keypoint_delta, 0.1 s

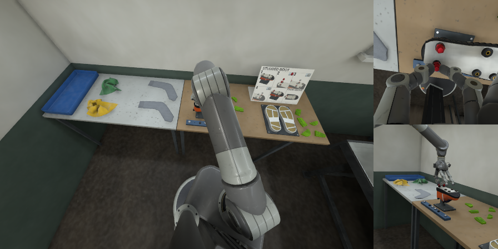R 96 750 633, -1 100 0, 100 1 1, 8, tips 0 -14 175, 30 127 155, 0 17 176, -30 126 155. Camera 934, 0 87 50, 100 0 0

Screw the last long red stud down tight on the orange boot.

R501501500512501509492500491t500511495m500491497r500500500
